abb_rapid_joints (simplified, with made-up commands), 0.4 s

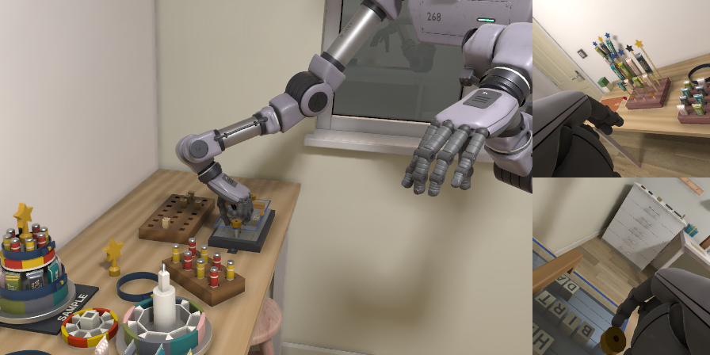R joints 25 15 46 33 -107 -149, 372 -368 71, -5 1 -100, -75 66 4, 16, tips 15 25 124, 22 69 125, 5 43 74, -11 40 66, -27 38 60. L joints 3 -5 138 -3 -94 -3, 439 260 394, 17 0 -99, -99 0 -17, 96, tips 15 12 123, 26 -105 124, 5 -106 125, -16 -106 122, -40 -102 103. Torso joints 749. Base. Camera 1025 656 620, -55 -76 -33, -82 57 5
T_ROB_R: MoveAbsJ [24.9,14.8,45.9,33.1,-107.0,-149.1], v10, fine, tool0;
T_ROB_R: g_MoveTo 16.4;
T_ROB_R: Set_thumb [14.7,24.6,123.8];
T_ROB_R: Set_index [22.4,68.6,125.2];
T_ROB_R: Set_middle [5.0,43.3,74.0];
T_ROB_R: Set_ring [-11.3,40.3,66.0];
T_ROB_R: Set_little [-27.1,37.8,59.5];
T_ROB_L: MoveAbsJ [3.0,-4.5,138.0,-3.3,-94.1,-3.3], v10, fine, tool0;
T_ROB_L: g_MoveTo 96.0;
T_ROB_L: Set_thumb [15.0,12.0,123.1];
T_ROB_L: Set_index [25.9,-105.4,124.4];
T_ROB_L: Set_middle [5.0,-106.2,125.3];
T_ROB_L: Set_ring [-16.1,-106.3,121.7];
T_ROB_L: Set_little [-39.7,-102.0,103.2];
Set_torso [749.4];
Set_base [0.0,0.0,0.0];

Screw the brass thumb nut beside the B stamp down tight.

T_ROB_R: MoveAbsJ [24.3,15.7,46.8,35.9,-106.5,-146.6], v30, fine, tool0;
T_ROB_R: g_MoveTo 13.0;
T_ROB_R: Set_thumb [14.7,27.6,123.8];
T_ROB_R: Set_index [21.4,64.6,125.2];
T_ROB_R: Set_middle [5.0,43.3,73.3];
T_ROB_R: Set_ring [-11.4,40.3,65.6];
T_ROB_R: Set_little [-27.2,37.8,59.0];
Set_base [-0.1,-0.1,0.0];
